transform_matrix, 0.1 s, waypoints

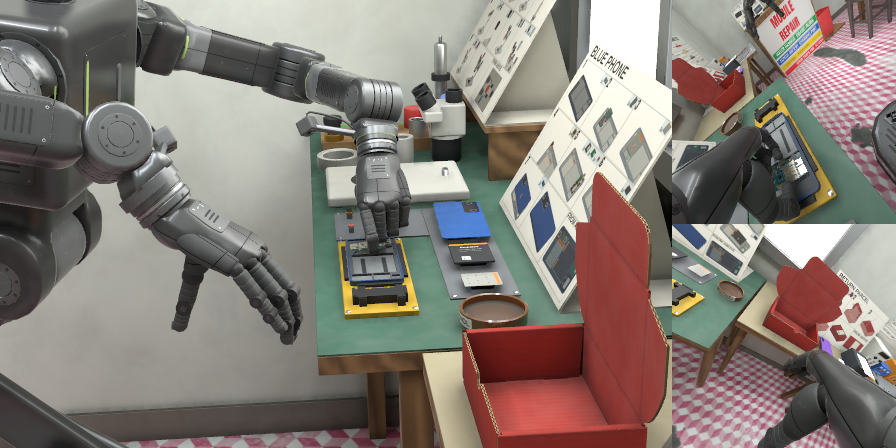R 375 -391 868, 0 0 -100, 100 0 0, 96, tips 15 -12 123, 21 106 124, 4 106 125, -13 107 122, -28 104 102. L 457 74 763, 0 0 -100, -19 98 0, 20, tips 17 -22 107, 17 -69 108, 6 -45 63, -10 -42 56, -22 -42 51. Base. Camera 649 -1332 1329, -16 92 -35, 99 15 -5
right matrix: 0.000 1.000 0.000 0.375 1.000 0.000 -0.002 -0.391 -0.002 0.000 -1.000 0.868; gripper: 0.096; thumb: 0.015 -0.012 0.123; index: 0.021 0.106 0.124; middle: 0.004 0.106 0.125; ring: -0.013 0.107 0.122; little: -0.028 0.104 0.102
left matrix: -0.983 -0.186 0.001 0.457 -0.186 0.983 0.002 0.074 -0.001 0.001 -1.000 0.763; gripper: 0.020; thumb: 0.017 -0.022 0.107; index: 0.017 -0.069 0.108; middle: 0.006 -0.045 0.063; ring: -0.010 -0.042 0.056; little: -0.022 -0.042 0.051
base: 0.000 0.000 0.000

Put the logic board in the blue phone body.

right matrix: 0.000 1.000 0.000 0.375 1.000 0.000 -0.001 -0.391 -0.001 0.000 -1.000 0.868
left matrix: -0.987 -0.160 0.003 0.456 -0.160 0.987 -0.006 0.076 -0.002 -0.006 -1.000 0.761; gripper: 0.005; thumb: 0.017 -0.026 0.105; index: 0.018 -0.064 0.106; ring: -0.011 -0.042 0.057; little: -0.021 -0.041 0.051
base: 0.000 -0.001 -0.001
